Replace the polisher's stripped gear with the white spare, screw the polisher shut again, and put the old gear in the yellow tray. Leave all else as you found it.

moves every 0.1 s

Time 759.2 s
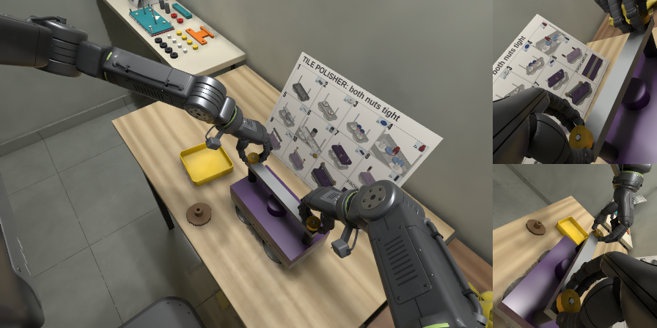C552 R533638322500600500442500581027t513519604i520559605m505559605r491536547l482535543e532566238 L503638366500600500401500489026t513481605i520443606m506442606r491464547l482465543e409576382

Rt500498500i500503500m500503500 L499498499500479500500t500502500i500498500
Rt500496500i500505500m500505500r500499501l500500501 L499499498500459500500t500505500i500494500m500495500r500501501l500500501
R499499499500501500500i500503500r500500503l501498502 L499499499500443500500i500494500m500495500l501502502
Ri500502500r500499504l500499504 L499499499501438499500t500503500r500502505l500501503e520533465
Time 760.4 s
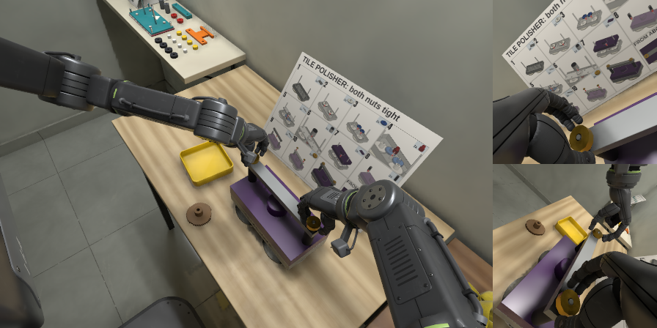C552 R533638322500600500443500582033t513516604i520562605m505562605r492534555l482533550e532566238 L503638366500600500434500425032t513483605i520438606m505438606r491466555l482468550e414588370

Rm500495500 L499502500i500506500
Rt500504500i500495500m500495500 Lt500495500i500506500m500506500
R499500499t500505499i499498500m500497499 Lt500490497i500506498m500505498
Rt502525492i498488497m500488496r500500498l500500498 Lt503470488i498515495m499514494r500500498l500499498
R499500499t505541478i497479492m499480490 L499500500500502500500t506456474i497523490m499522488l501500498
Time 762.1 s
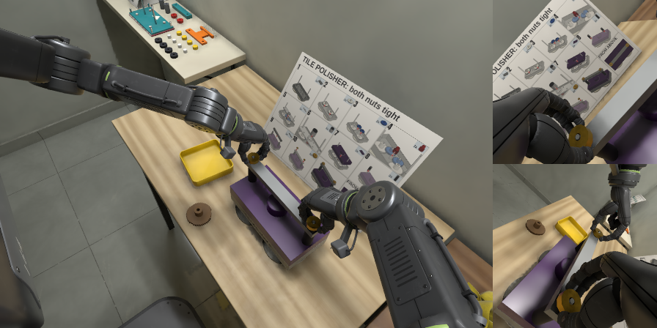C552 R533638322500600500443500582024t512521604i520557605m505557605r492535548l482534544e532566238 L503638366500600500410500456023t513479605i520444605m505444605r492465548l482466543e409583376

Rt502521494i499490498m500490497 L499500500500519500500t501472489i498514495
Rt503528490i498486496m500486495 L499499500500526500500l500499500
Rt502525491i498488496m500488495r500501499l500500499 L499499500500528500500m500513495r500499499e501479517
Rt502520493i498490497m500491496 L499499500500522500500t501474490i497513496
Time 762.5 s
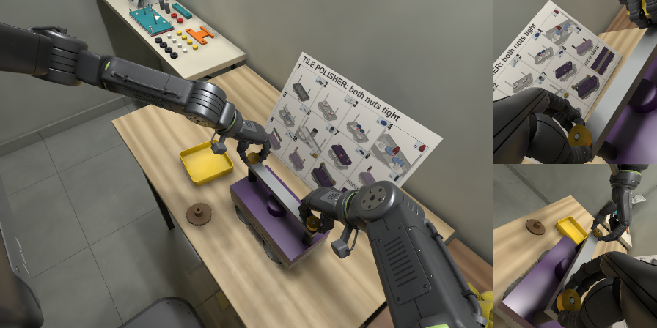C552 R533638322500600500443500582022t512522604i520556605m505557605r491536549l482534544e532566238 L503638366500600500402500478021t513478604i521444605m505444605r492464547l482465543e408579380

Rt501514496i498493498m500493498r500501498l500501499
Rt501511498i499495499m500495499 Lt501476491i497512496m500511495
Rt500508498i499497499m501497499 Lt501477492m500511496
Rt500506499 Lt501478492i498511496m501510496
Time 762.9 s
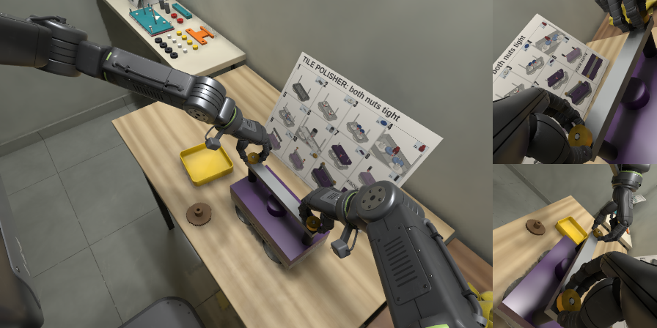C552 R533638322500600500443500582023t512521605i520557605m505557605r491537547l482535543e532566238 L503638366500600500401500489022t513478604i520444605m504444605r492464547l481465543e409576382

Rt500505499i499498499m501498499r500499501l501499501 Lt501479493i498511497
Rt501506498i499496499m500496499r500499502l501499502 L500499500500502500500
Rt501511497i499494499m500494498l500499501 L500499500500510500500t501476492i498512497m500511496
Rt502517495i499492498m500492497r500501500 L499500499500519500500
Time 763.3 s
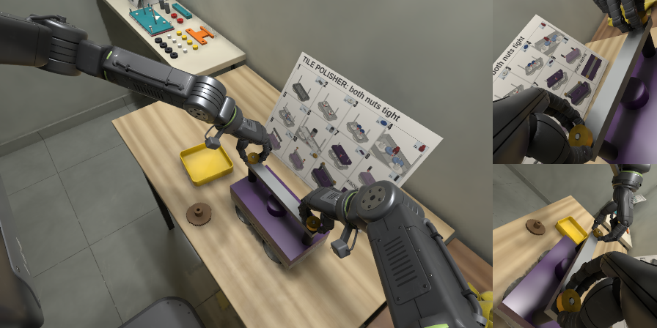C552 R533638322500600500443500582024t512521604i520557605m505557605r491536549l482534544e532566238 L503638366500600500400500492022t513478604i520444605m506443605r492464547l481465543e409575382

Rt502524492i498488497m500489496r500500499l500500499 L499500499500527500500t501477492
Rt503525491i498488496m499488495l500501499 L499500499500529500500t500479493i498511497m500510497
Rm499488496r500500499 L499499500500522499500t501480494m500509497
Rt502523493i498489497m500489497 Lt501481494i498510497
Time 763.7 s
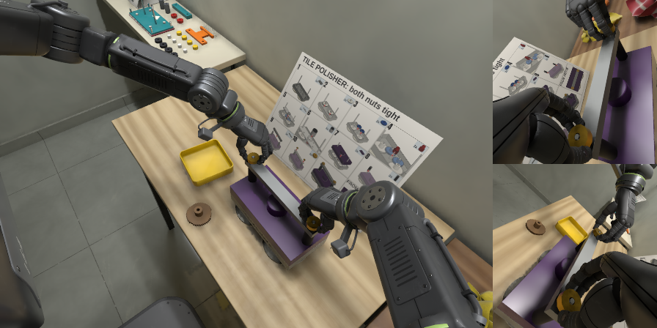C552 R533638322500600500443500582022t512522604i520556605m504556605r491536548l481535543e532566238 L503638366500600500402500520022t512478604i521444605m506443605r492464547l481465543e411570385

Rt502520493i499490497m501491497
Rt502517495i499492498m501492497 Lt501482495i497509497m500508497
Rt501512497i499494499m500494498r500500499 Lt501481494i497510497m500509497
Rt501509498i499496499m500496499 Lt501479493m500510496
Rt501506499i499497499m500497499 Lt501483495i499509497m500508497
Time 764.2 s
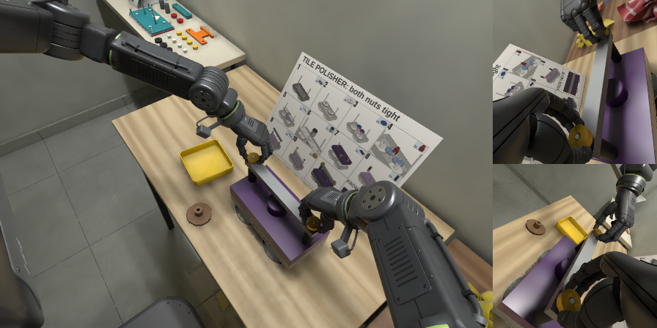C552 R533638322500600500443500582024t513521604i520557605m505557605r491536547l481535543e532566238 L503638366501600500403501524022t513478604i520443605m506443605r492464547l481465543e411569386

R499499499t500502500i500499500m500499500r500500501 L500498499t500494499i500503499m500503499
R499498499500499499500t500500499i501500500m501500500 Lt500501500i500499500m500499500
Rt500499500i500501500m500501500 L499497498t500501500m500499500
Rt500499500i500502500m500502500 L499498498500496500500t500502500i499498500m500498500
R499499499500500500500t500498500i500502500m500502500 L499499498500480500500t500502500i500498500m500497500
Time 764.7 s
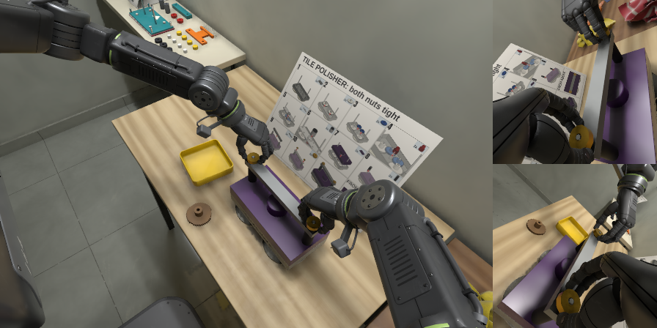C552 R533638322500600500442500581028t512519604i521559605m505559606r492536548l481535543e532566238 L503638366500600500402500522027t513481605i520441605m506441606r492464547l481465543e411569386

Rt500495500i500505500m500506500r500500501l500499501 L499499498500460500500t500505500i500494500m500494500r500501501l500501501
Rm500504500 L499499499500444500500i500495500m500495500
Rt500497500i499503500r500497503l500499502 L500498500501436499500i500497500m500497500r500502505l500501502
Rr500499503l501498503 L500498501501432498500t500501500r500501504l501502503
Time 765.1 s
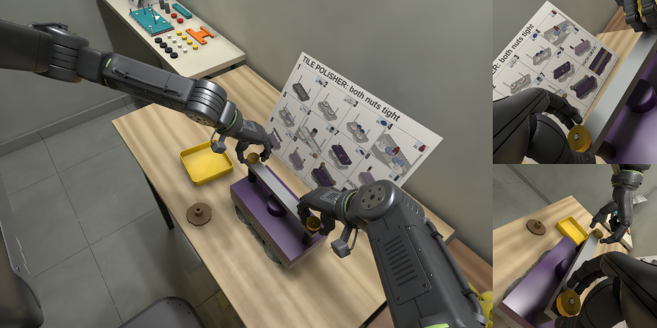C552 R533638322500600500442500582036t512515604i520563605m505564606r492534550l481534545e532566238 L503638365499600499406499467037t513485605i520436605m506436606r492466550l481466545e409578380

Rl501499505 L500498501502434498500l501501505e519536463
Rr500500502 L499498500502451498500r500500502
Ll500500503
Rr500500502 Lr500500502
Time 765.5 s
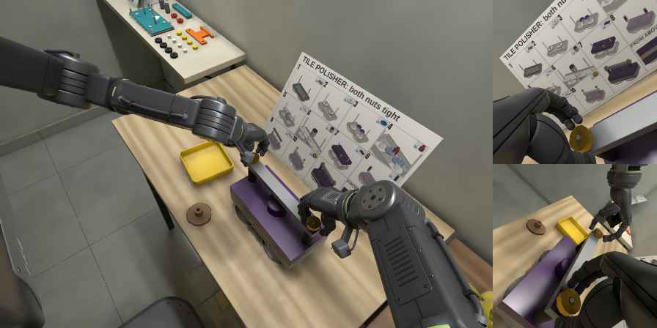C552 R533638322500600500442500582036t512515604i520563605m505564606r492534553l482533549e532566238 L503638366501600500433501426037t513485605i520436605m506436606r492466553l482467549e413587371

Rr500500502l500500501
L499500500500498500500r500500502
Rr500500502
hold
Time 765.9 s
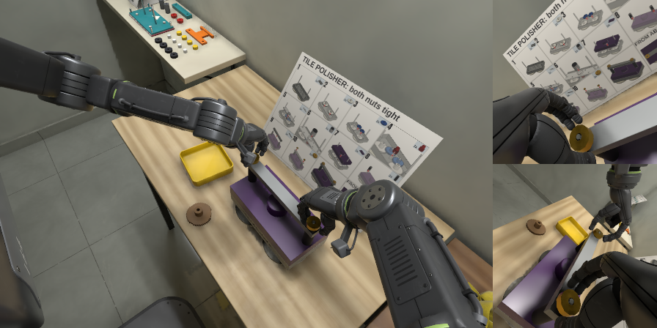C552 R533638322500600500442500582036t512515604i520563605m505564606r492534555l482533550e532566238 L503638366501600500435501424037t513485605i520436605m506436606r492466555l482467550e414588370

Rt500503500i500497500m500496500 Lt500496500i500503500m500504500r500500501
Rt500505500i500495500m500494500 L499500499500501500500t500494500i500505500m500506500
R499500500500501500500i500495500 L499501500i500505500
Rt500504500i500496500m500496500 Lt500495500i500506500m500506500
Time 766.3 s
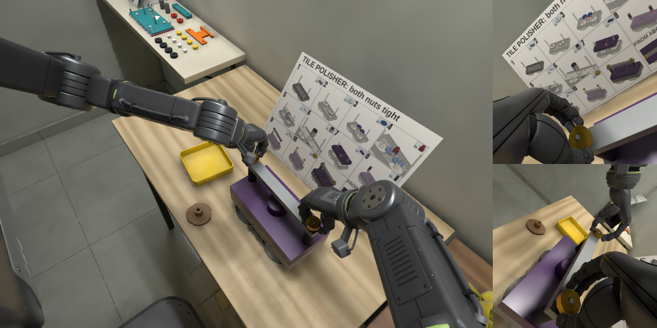C552 R533638322500600500442500582027t512519604i520559605m505559606r492534555l482533550e532566238 L503638366501600500434501425027t513480605i520441605m506441606r492466555l482467550e414588370

R499500499500500500500t501504499m500497498 L499501500500500501500t500499500i500501500m500502500
R499500499t502520494i499490497m499489496r500500498l501500499 Lt501479493i499510497m499510496r500500499l500500499
R499500499500500500500t504535484i498482493m499482491l501500498 L499500499500502500500t504461481i497519493m499519491r500500497l501500498
Rt505539480i497479492m499479490r500500498 L499500500500511500500t506454471i497524489m499523487
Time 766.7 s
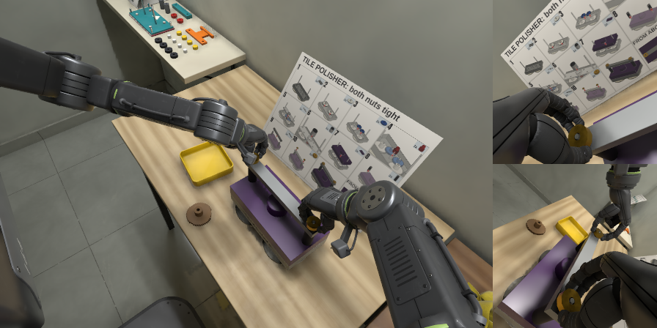C552 R533638322500600500442500582021t512523604i521556605m504556605r492534554l482533549e532566238 L503638366500600500434500425021t513477604i521444605m505443605r492466554l482467548e414588370

Rt505537481r500500498l501500498 L499499500500521500500t507456473i497523490l501500498
Rt505534484i497482494m500481492r500500498l500500498 L500499501500530500500t506458474i494522491m500523488r500500498l500500498
Rt504528488i498485495m501485494r500500498 L500499502500533499500t505464480i490512495m503520491r500500498
Rt502521493i499488497m502488496r500500498l500500498 L500499502500525499500t503470486i492511496m504517493r500500498l500500498
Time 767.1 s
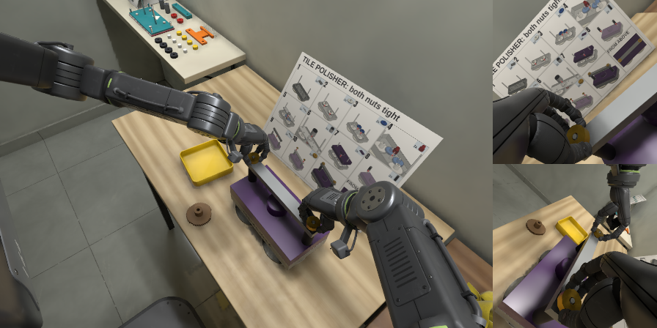C552 R533638322500600500443500582021t512523604i520557605m503556605r492534551l482533547e532566238 L503638365500600500415500448018t515475604i522446604m500444605r492466551l482467546e411585374

Rt501515496i499492498m502491497r500500498 Lt500478492i496510497m505513495r500500498
Rt500510498i499494499m502494498r500500498l500501498 Lt497484495i496508498m504510496r500500498l500499498
Rt500508498i498496499m501495499r500500498 L500499501t495489497i496507499m504508498r500500498
Rt500506499i499497499m500496499r500501498l500501498 L499499500500501500500t495491497i497505499m502506498r500499498l500499498
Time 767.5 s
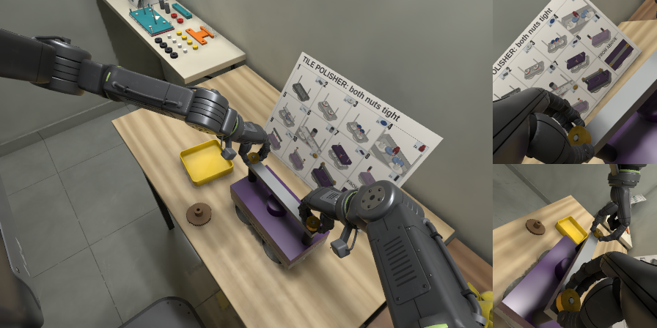C552 R533638322500600500443500582023t513521604i520557605m506557606r492534549l482534545e532566238 L503638365501600500410501455021t515478605i520445605m505443605r492466549l482466544e409583376

Rt500504499i499497499m500497499 Li499504499
Ri499496499m500496499 Lt496488497m500507498l500499499
Rt500505499l500500501 Lt497489497m500506498
R499499499500499500500t500502500i500499500m500499500 L498499501t499496499i499502499m500502499
R499498499500501500500t500499500i500501500m500501500l500500501 L499498501500499501500t500501500i499500500m500499500l500501501
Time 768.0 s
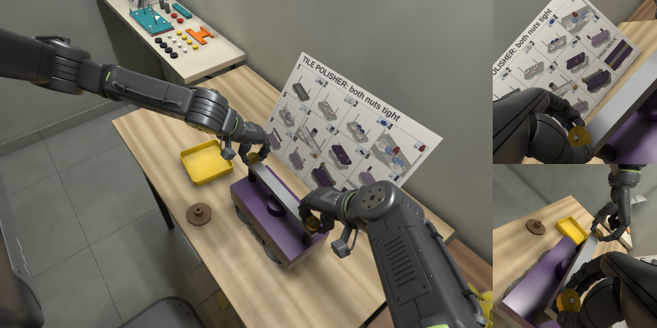C552 R533638322500600500442500582025t513521604i520558605m505558606r492535548l482534544e532566238 L503638365501600500410501456023t515478604i520444605m505442606r492465548l482465543e409583376

R499498499500510500500i500501500m500501500 Lt500502500i500499500m500499500
R499499500500521499500t500498500i500502500m500502500l500500499 L499498501500503501500t499502500i500498500m500498500
R498499499500530499500t500497500i500502500m500502500 L498498500500520500500t499502500i500498500m500498500e498485513
R498499499500534500500t500495500i500505500m500505500r500500501l500500501 L498499499500539500500t499505500i499494500m500495500r500500501l500500501
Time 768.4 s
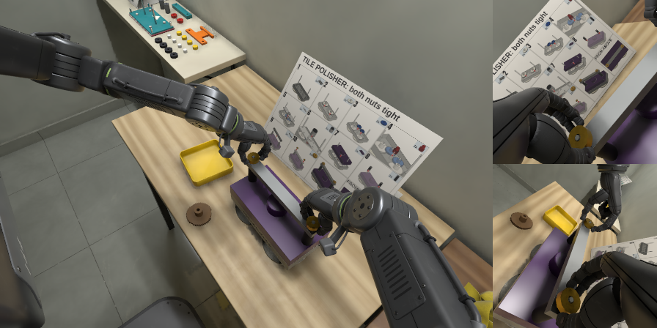C552 R533638322501600499462501592030t513518604i520561605m505561606r492535548l482534544e533565235 L503638366499600500406500465028t515481604i520441605m505440606r492465548l482466544e409582377

R498498500501536500500r500500503l500500502 L498499499499554500500t498505500r500502503
R498499500501536501500i500502500r500499503l500499503 L499499500499562500500t498503500i500496500r500501505l501501504
R497499501501536501500 L499498502499564499500
R498499500501535500500m500500499r500498503l500500501 L500497504499564498500r500500503l500500503
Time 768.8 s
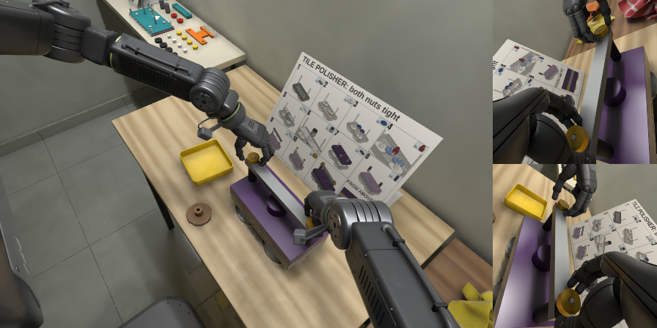C552 R533638322500600499499501600037t513515604i520564605m505564606r492534551l481533547e532566230 L502639365497600501404497529037t513485604i520436605m505436606r492466553l482467548e412570385

R499498500501526500500l501500501 L501496503499564498500l500500502
Rr500500504l501499503 L502496500498562498500r500500502
L501496497497546498500m501502499l500500501
R499499499501502499500r500501501l500500501 Ll500500501
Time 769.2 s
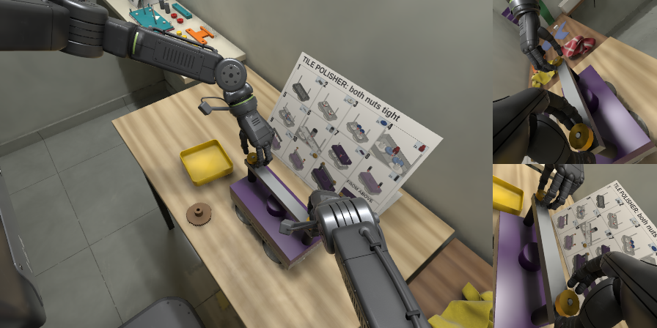C552 R533638322500600500517500599037t513515604i520564605m505564605r492533555l482533549e530569228 L503638366499600500438499578036t513485604i520436605m505436605r492466555l482467549e421567385

Rr500501501l500500501 L499497497499512498500
hold
hold
hold
